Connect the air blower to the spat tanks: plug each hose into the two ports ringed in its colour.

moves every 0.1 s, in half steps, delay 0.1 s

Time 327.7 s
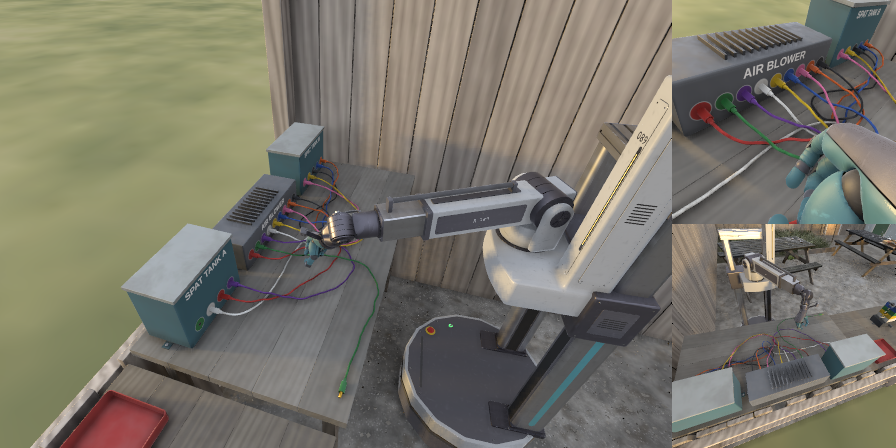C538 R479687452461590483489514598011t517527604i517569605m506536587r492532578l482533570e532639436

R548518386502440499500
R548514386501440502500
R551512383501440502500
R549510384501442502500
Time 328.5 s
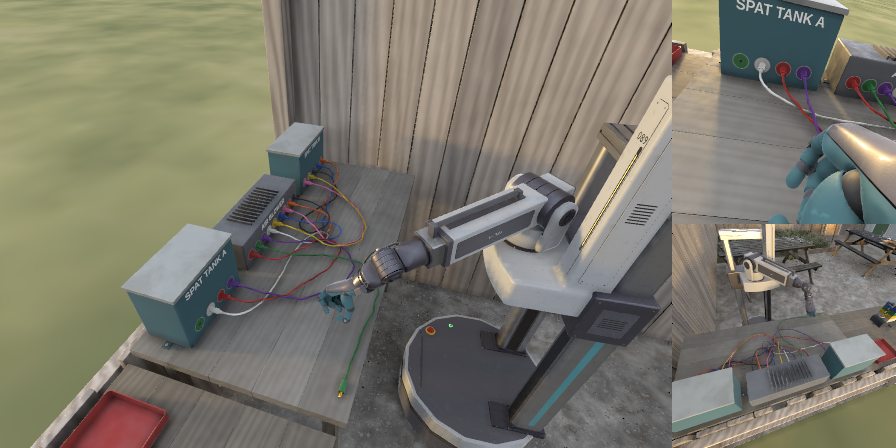C538 R502694399484591462416508554011t517527604i517569605m506536587r492532578l482533570e557645416

R538538402498458501500
R527542421498470501500
R515542447500484500500
R504536467
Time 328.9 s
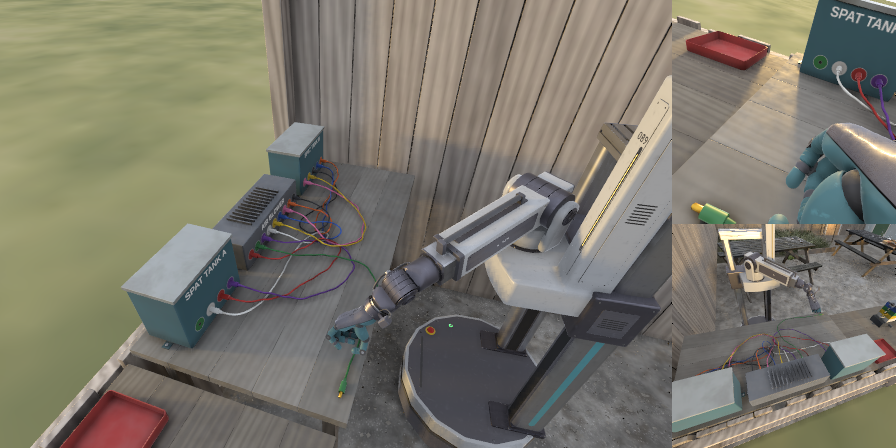C538 R511701378495591459404507527011t517527604i517569605m506536587r492532578l482532570e562651407

R499522485
R498508496497500499500
hold
hold
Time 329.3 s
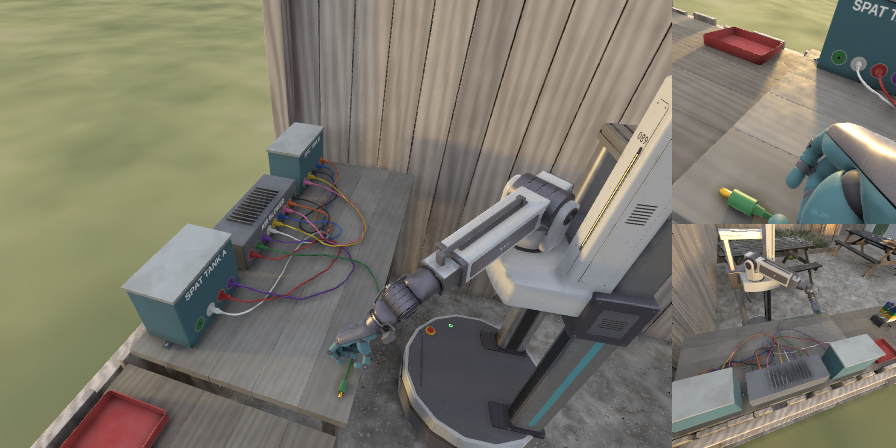C538 R511706373496591459403507525011t517527604i517569605m506536587r492532578l482532570e561656403

hold
hold
R497498504
hold
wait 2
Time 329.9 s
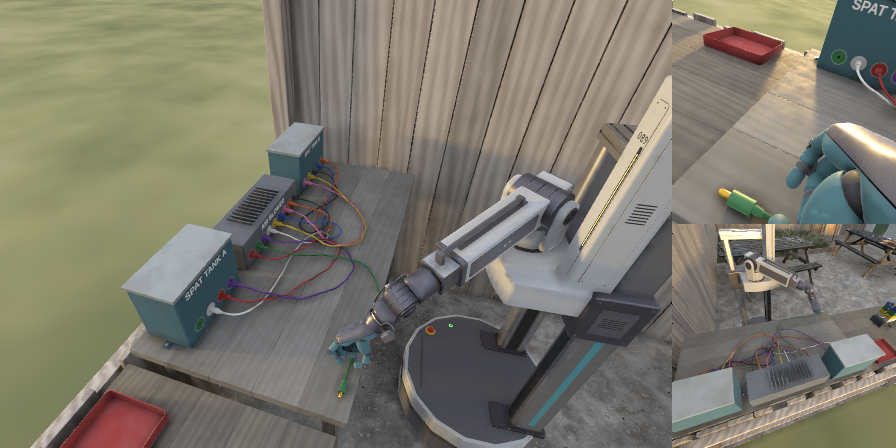C538 R511706373496591459403507525011t517527604i517569605m506536587r492532578l482532570e561655404

R493506490
R489516477
R487530468500498500500
R488540470
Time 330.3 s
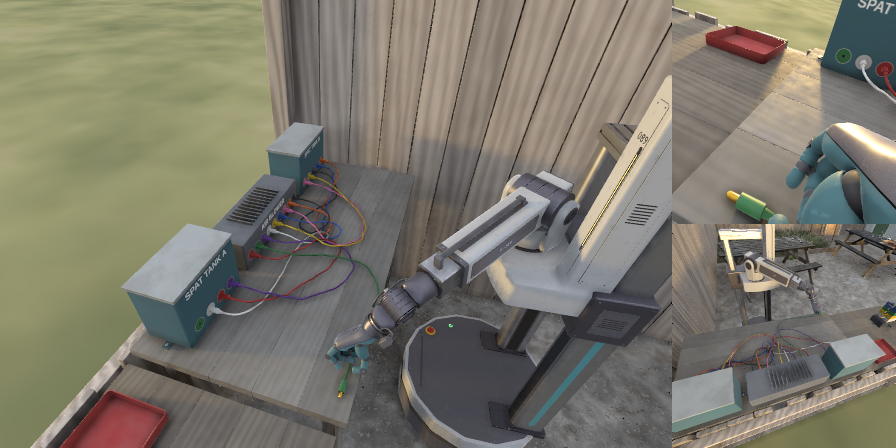C538 R510709370496591459403507525011t517527604i517569605m506536587r492532578l482532570e560657401

R490540478
R495536489
R498528496
R498518501
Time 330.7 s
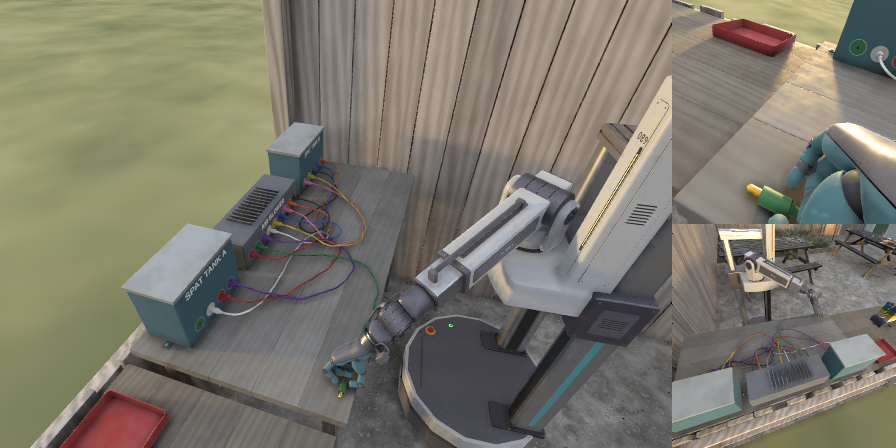C538 R508717366496591459403507524011t517527604i517569605m506536587r492532578l482532570e558664397

R499508503
R499502503
Ri500500501
hold
Rt500502500i500499501
R498502501t500505500i500496500
hold
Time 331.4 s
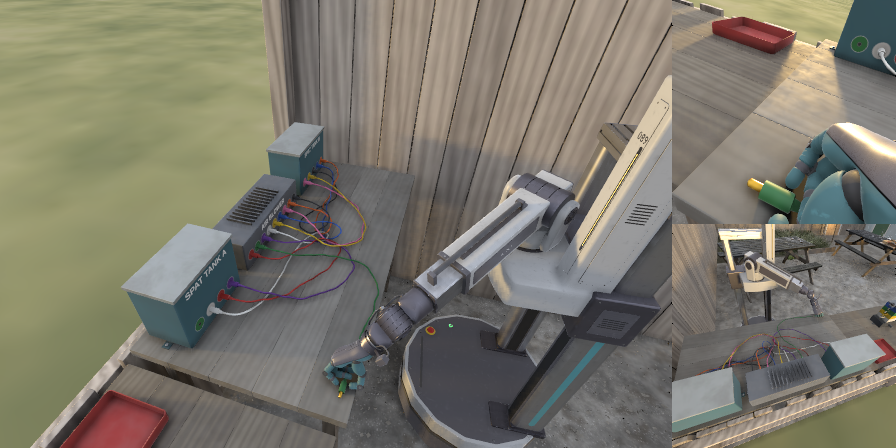C538 R508718366496591459403507524010t517527604i518568605m506536587r492532578l482532570e558666396

Ri500496500
Rt500502500i500496500
Rt500502500i500496500
Rt500502500i501496500
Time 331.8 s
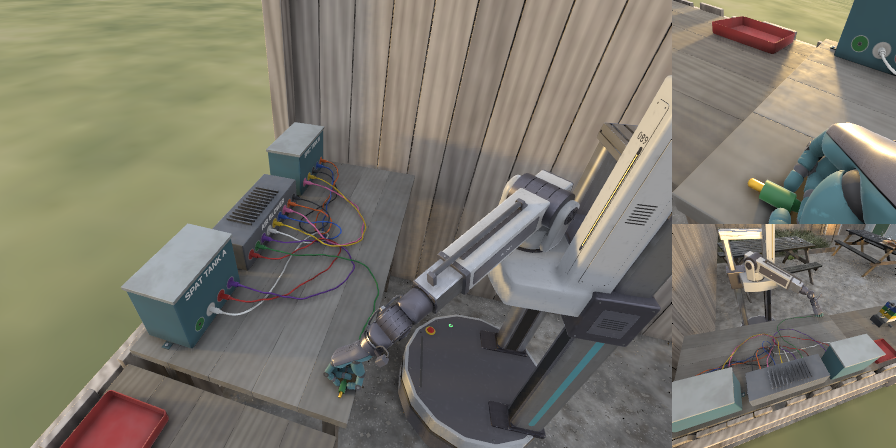C538 R508718365496591459403507524003t517532604i518563604m506536587r492532578l482532570e558666396

Rt500500499i500499500
Rt501509495i502491495m500500498r500499498l501500499
Rt503519489i504482487m500498496r500499496l501499496
R499498503t503521487i505480484m500498496
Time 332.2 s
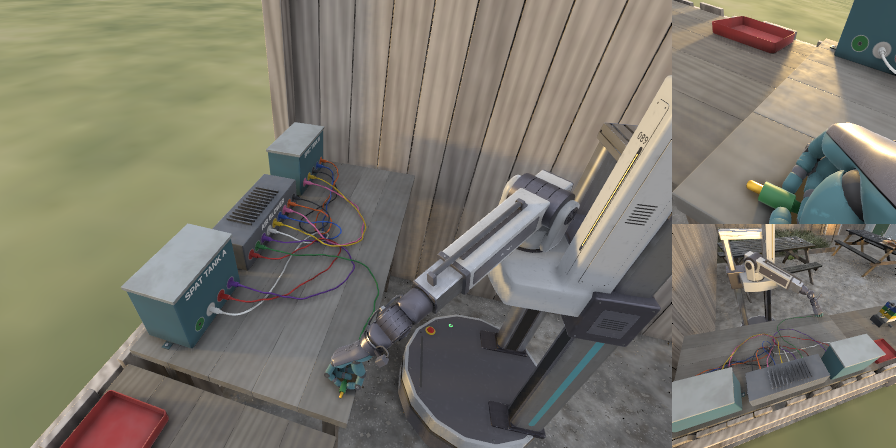C538 R508718365496591459403507524000t517533603i519560604m506536586r492531578l482532570e558666396

R497486504t502517490i503485489m500498496r500499496l502499496
R494470507t501512493i502489493m500498496r500499496l502500496
R487452519500504500500t501510495i502491495m500499496r500499496l501500496
R480440536500510500500t501510494m500499496r500499496l501499496
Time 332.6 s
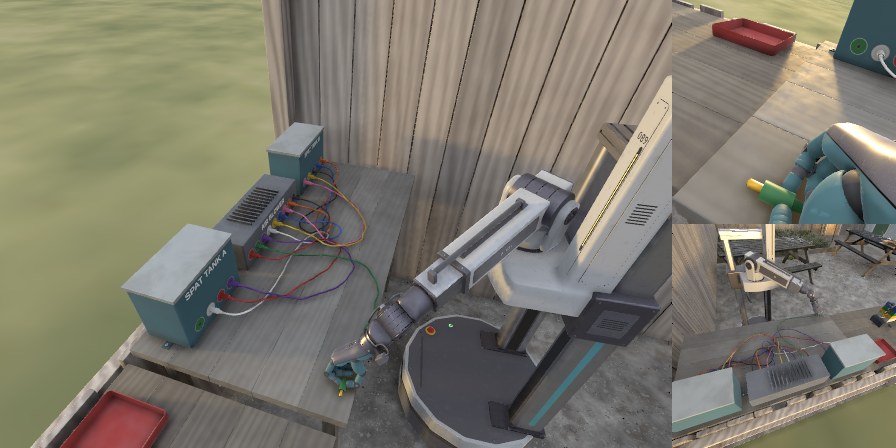C538 R508716366496591459403507524000t518535604i521559603m507533581r492530573l484531564e557664397

R467436560500524500500m500499496r500499496l500499496
R452436580501540497500m500499496r500499496l500499496
R443444594501552497500t502512492i501487492m500499496r500499496
R438452602502558499500t502514490i502485490m500499496r500500496l500501498
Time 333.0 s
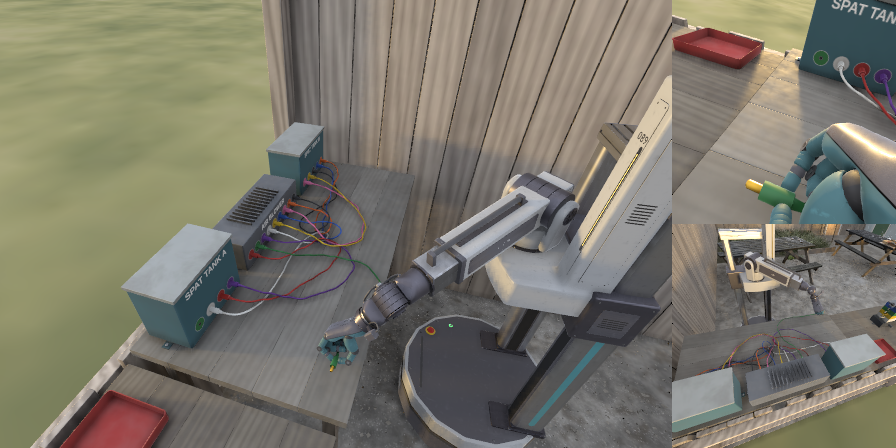C538 R502703377490591460409508540000t518535604i520560604m507532576r492529569l483530559e554653402

R439462604502558499500t503517488i503483487m500500497r500500496
R438468602502556499500t503519486i503481485m500500497
R445478590502546499500t503522484i505479484m500501498r500500497
R455484572502534499500t502523483i505479483m500501498
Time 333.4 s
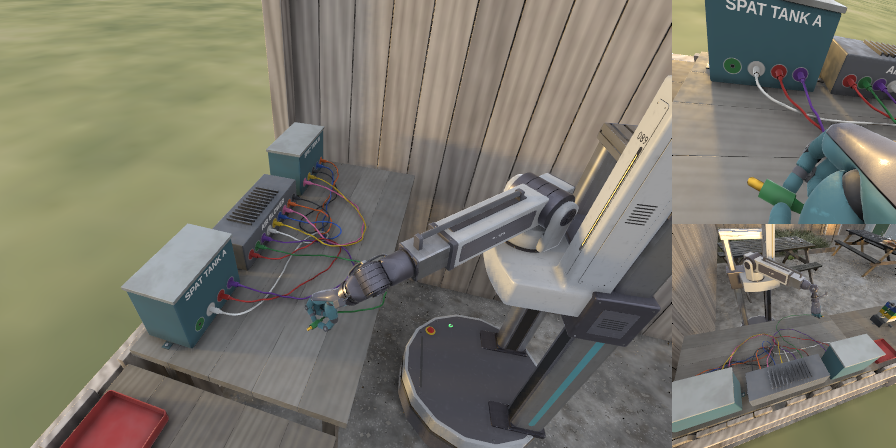C538 R489694398477591467432509573000t519535604i519559603m507532572r492528565l483531556e544645408

R474492543500518500500
Rt502521485i505480485
Rt502517488i504483488m500500499l500500499
Rt501512491i503487492m500499498r499500497l500500498
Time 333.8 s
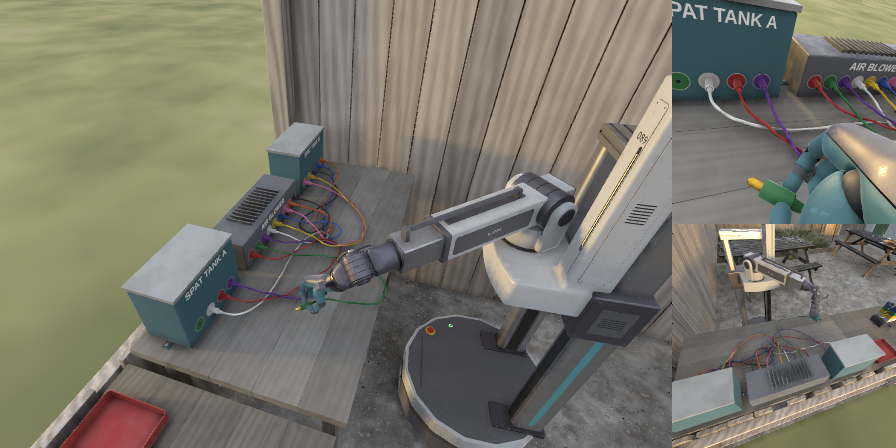C538 R483692408472592471444509582000t519536604i519559603m507533570r492528564l483531556e538643412

Rt500509494i502490495m500499499r499500498l501500499
Ri502490494l501500501
Rm500501501 B501503500
B503511500
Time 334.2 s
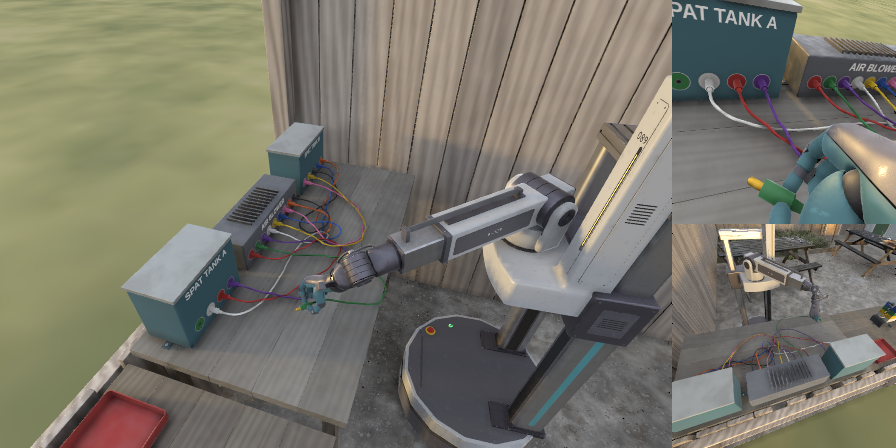C538 R483692408472592471444508582000t519535604i519560604m507532568r492528562l483531555e538644411

B506523500
B510535500
R496502497 B513545500
B515553500
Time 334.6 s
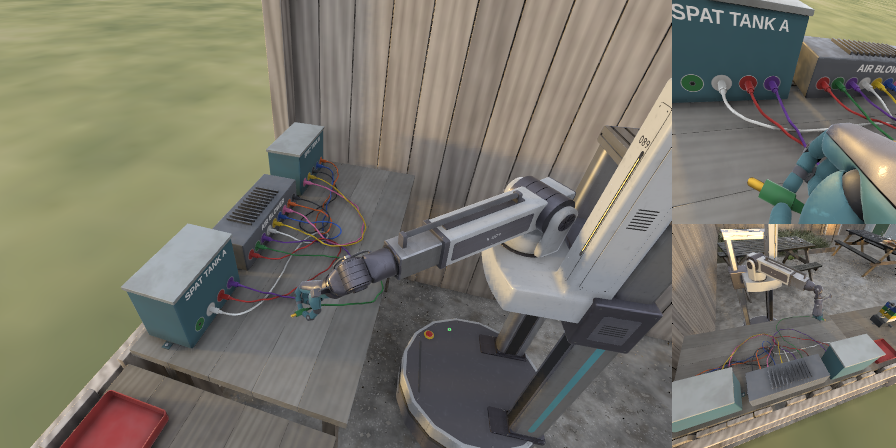C538 R479692401472591471444509582000t518535604i519560604m507532569r492528563l483531555e534644404

B517559500
B518562500
B518564500
B518563500
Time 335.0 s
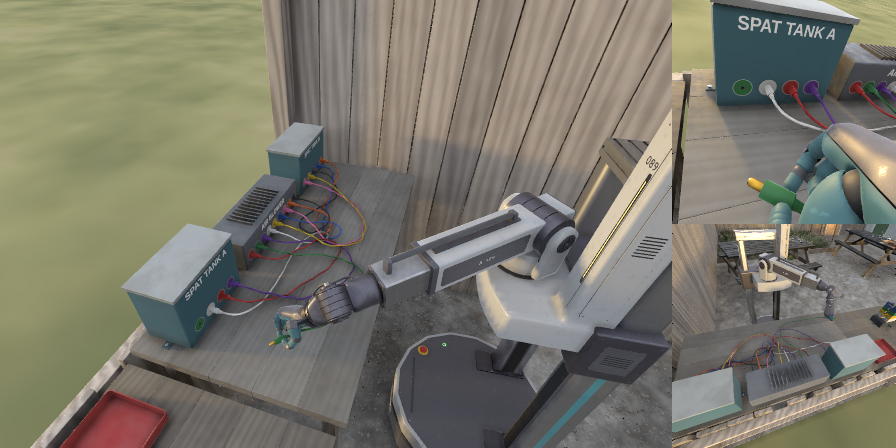C538 R467692378472592471444508582000t518535604i519560604m507532569r492528563l483531555e522644382

B517559500
B515551500
B512543499
B509533499
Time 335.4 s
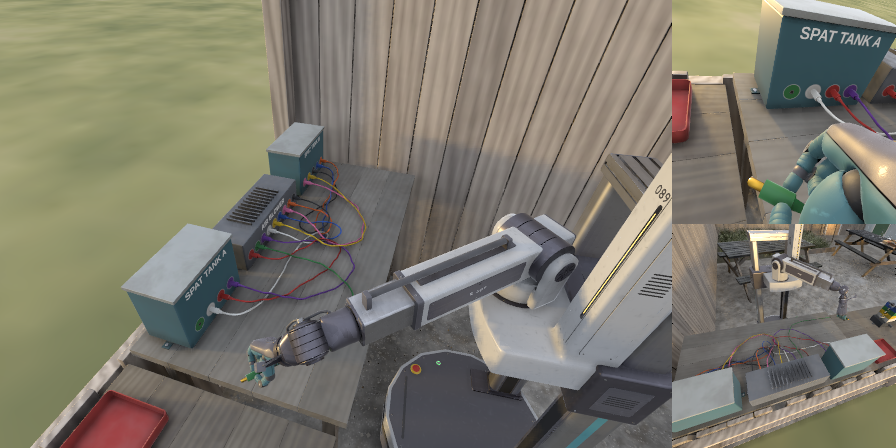C538 R455692356472592471444508582000t518535604i519560604m507532569r492528563l483531555e510643359

B506521500
B503510500
hold
hold
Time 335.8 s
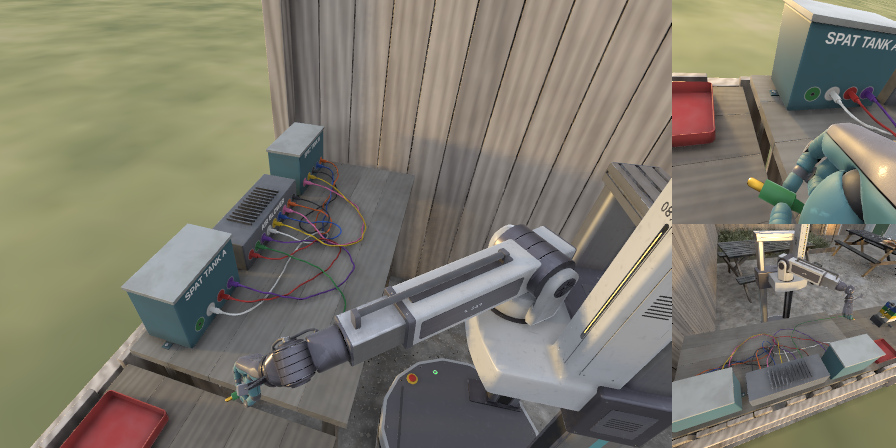C538 R450692347472592471444508582000t518535604i519560604m507532569r492528563l483531555e505643350

hold
hold
hold
hold
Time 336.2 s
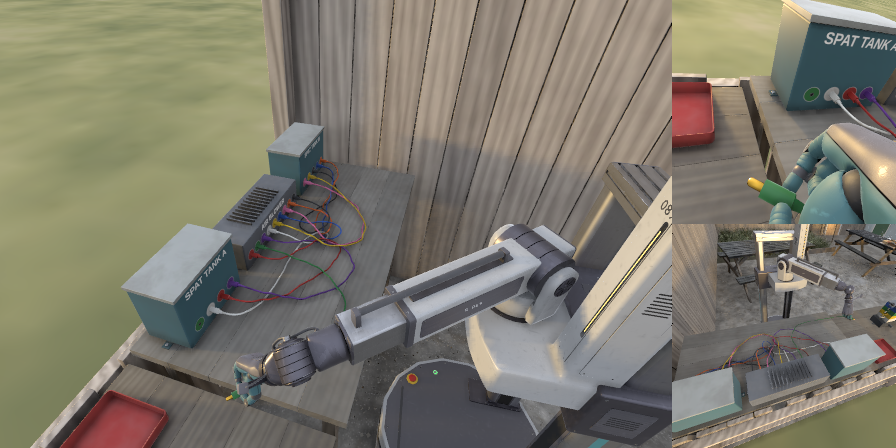C538 R450692347472592471444508582000t518535604i519560604m507532569r492528563l483531555e505643350

hold
R494492512
R487484524500502500500
R479476539500508500500
R470470554500518500500
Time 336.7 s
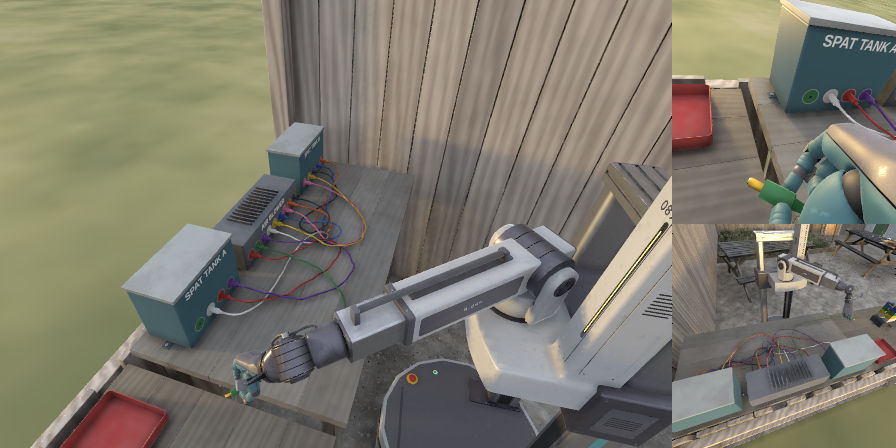C538 R449690349472592472444508583000t518535604i519560604m507532569r492528563l483531555e504642352

R460470574500528500500
R450474590498538501500
R443484600498544501500
R443498603500548500500t501511492i503486491r500501500l501500502
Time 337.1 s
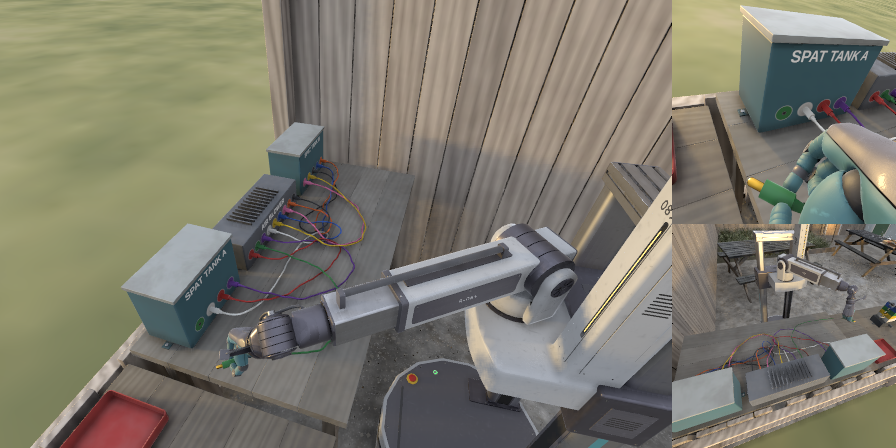C538 R441684363467591477461509591000t518535604i519560604m507532569r492528563l483531555e496637359

R444518602500550500500t501514491i504484489
R447538598501550502500t501516489i504482487
R453560587501548502500t502519487i505480485
R456578574500546500500t502521485i505479483
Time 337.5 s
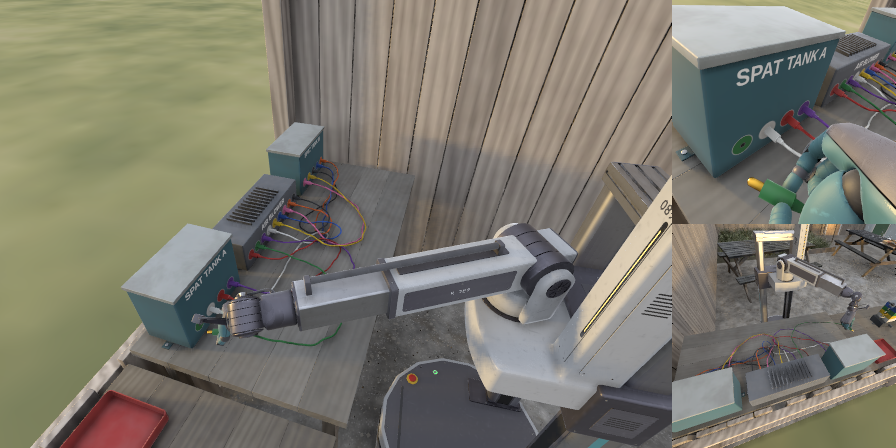C538 R430687384460591489494510599000t518535603i519560604m507532569r492529564l483531556e479640368

R460580556500538500500t502522484i505478482
R463570542500530500500
R469554528500518500500i505478482
R475538517500508500500
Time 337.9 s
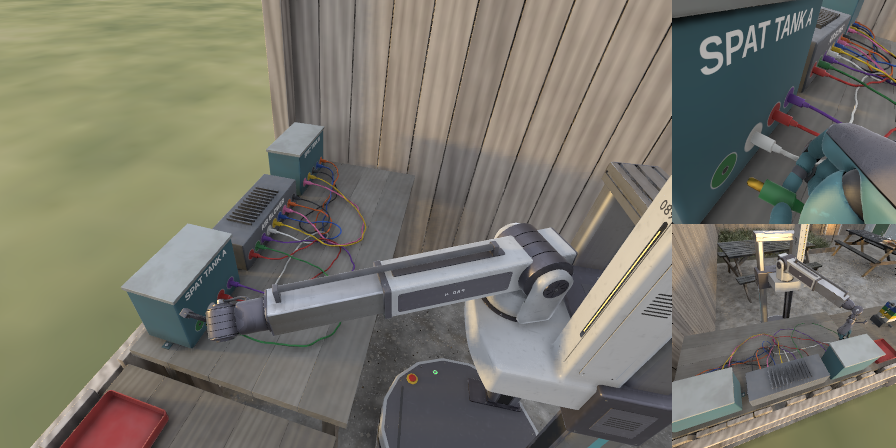C538 R421703397458591500522510597000t518536604i519559604m507532570r492529564l483531556e463653373

R486518509t502520485i504480484
Rt501516488i503483488r500500498l501500500
R501500502t501512491i503487491m500499499l500500499
Rt500508494i501489494
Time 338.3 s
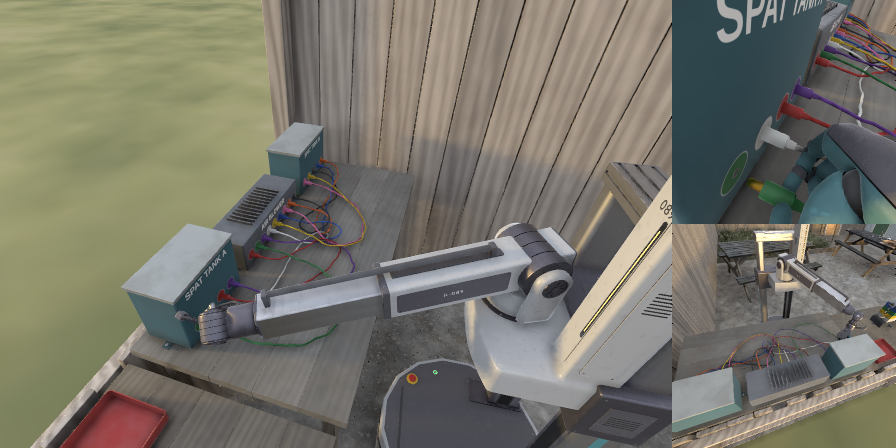C538 R418708399458591502526510596000t518536604i519560604m507532570r492529564l483531556e459658374

hold
Rm500501500l501500501
hold
R501500502
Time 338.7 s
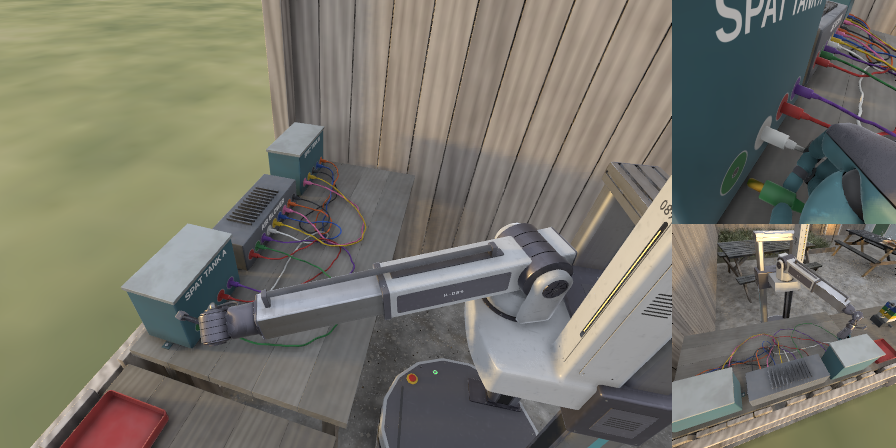C538 R418708399458591502526510596000t518536604i518560604m507532569r492529563l483531555e459658374

hold
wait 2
R499498503
R493498503499502498500
R489498505501504497500
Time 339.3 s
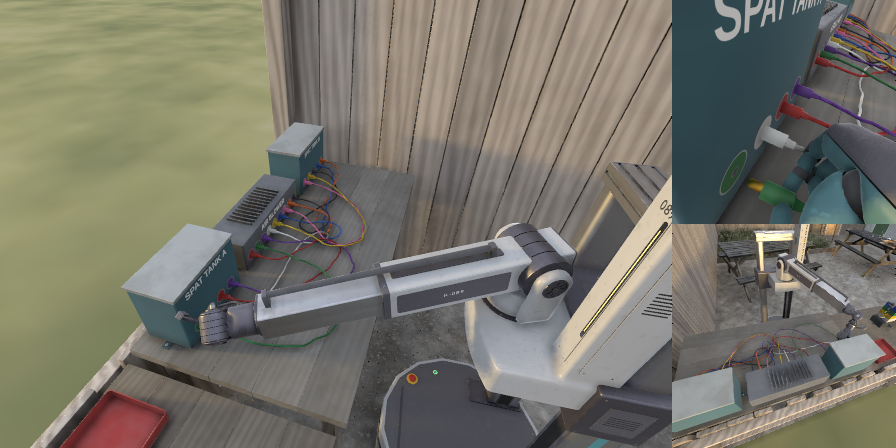C538 R418708399458591502526510596000t518535604i518560604m507532569r493529563l483531555e459658374

R488498508501506497500
R490498507499504498500
R490500507499502498500
R491500504
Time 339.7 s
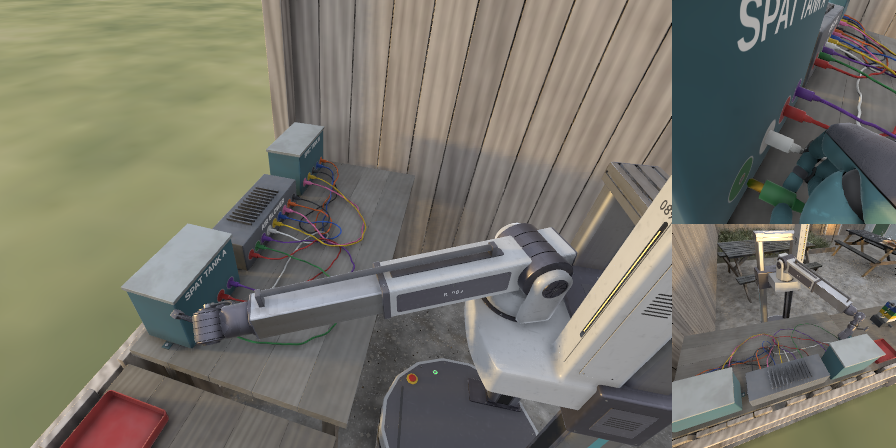C538 R416708400460592503529509595000t518535604i519560604m507532569r493529563l483531555e455658374

R491500504
R489500505
R487500506
R491500504
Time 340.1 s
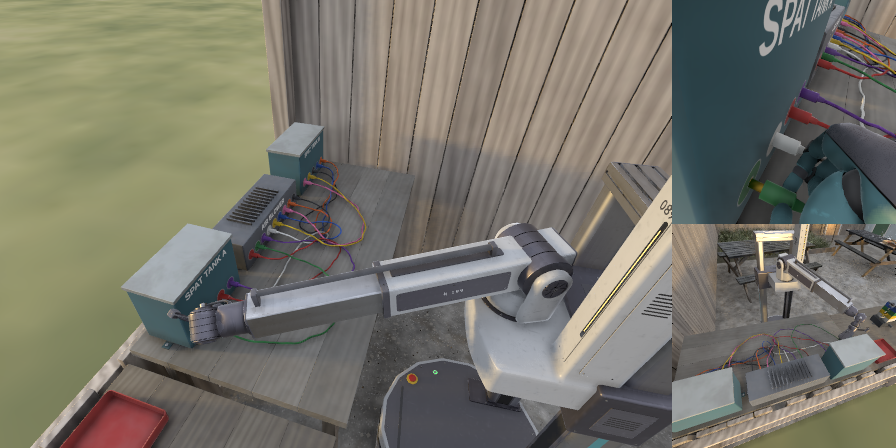C538 R414708401460592503529509595000t518535604i519560604m507532569r493529563l483531555e453658375

R493500503t501511493i503486491m500500501r499500500l500500502
R495500503t502513491i504484488
Rt502516489i504481486
Rt503518488i505480485l501500501
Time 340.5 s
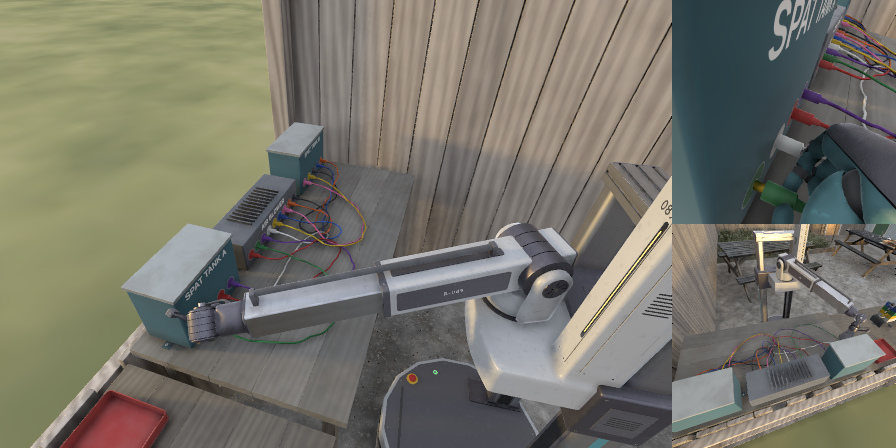C538 R413708401460592503529509595000t517536603i519560604m507532570r492529563l483531556e452658375

Rt503521486i505478483
R488500503500500504500t504522485i506478482
R479500503501500511500t504522484
R475502503503500512500
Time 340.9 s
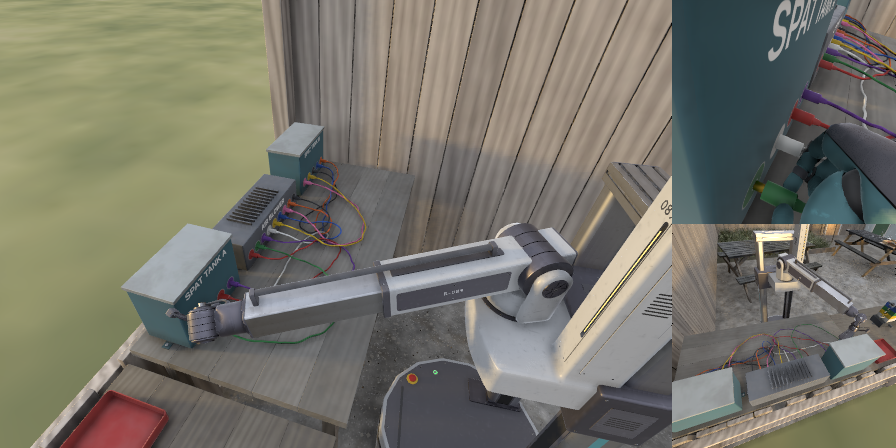C538 R413708401459591503529509595000t517536604i519560603m507532570r492529564l483531556e452658375

R472500502502498510500
R470502501
R476502500501498502500
hold
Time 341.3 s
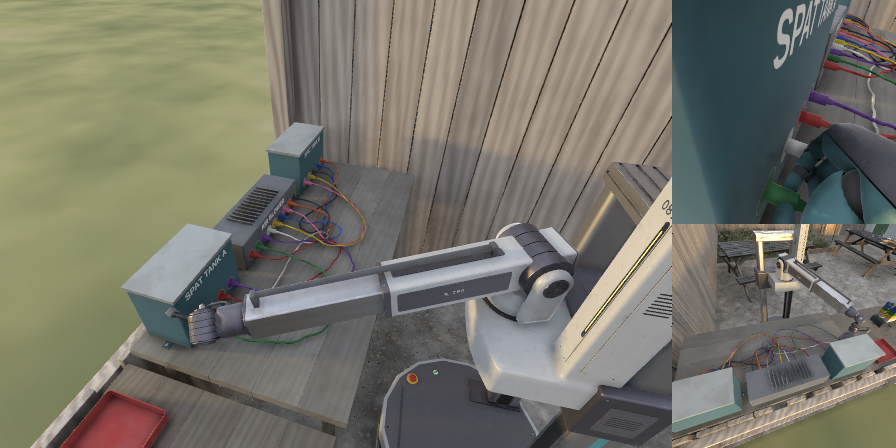C538 R410708402453588505529510595000t515537603i519561603m507532570r492529564l483531556e452660375

R481502502
R487502504
R495502503
R496502502
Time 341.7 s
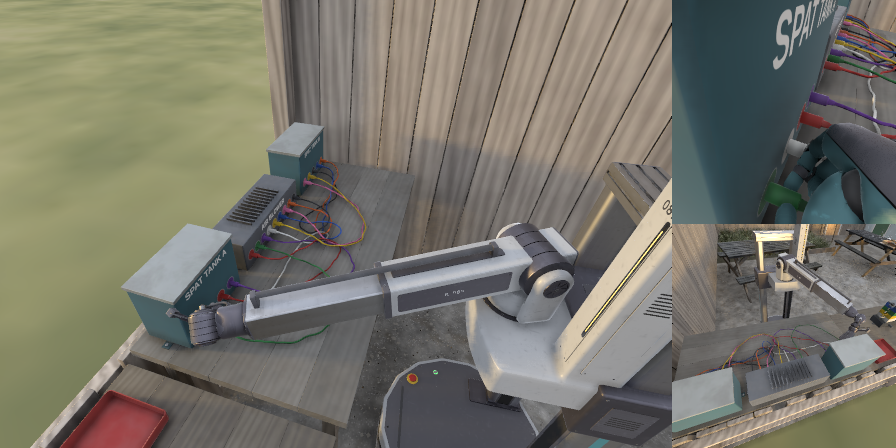C538 R410707402452588505529510595000t515537603i519561603m507532570r492529564l483531556e452660375

hold
R494500501499500498500
hold
Rt505521485i505478483
